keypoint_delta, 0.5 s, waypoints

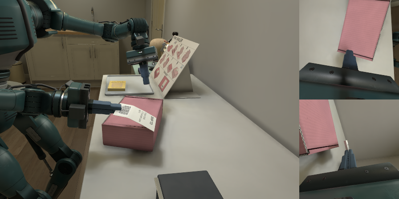R -80 236 491, 98 13 15, 14 -99 -1, 0. L -5 233 732, 19 91 -37, -96 26 14, 0. Base. Camera 1179, 1 39 92, 100 -3 0

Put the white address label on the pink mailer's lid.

R501507627501500484501500484 L500500500496502501504500500 B500500500
